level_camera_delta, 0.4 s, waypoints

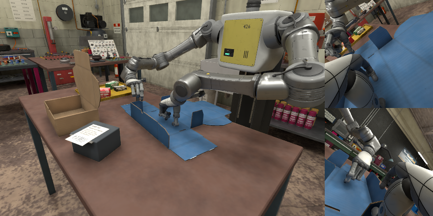R -103 316 847, 21 79 -58, 27 -61 -74, 29, tips 15 19 122, 17 81 124, 6 47 80, -11 43 72. L 37 378 752, -4 100 4, 54 5 -84, 27, tips 15 -21 120, 17 -81 123, 6 -47 80, -11 -44 72. Base. Camera 383, 0 38 93, 100 -1 0

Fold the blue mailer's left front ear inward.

R526496453500500500499t500501501i500500500m500500501r500501499 L500522500500500499502t500496503i497489504m500500500r500500500 B500500500
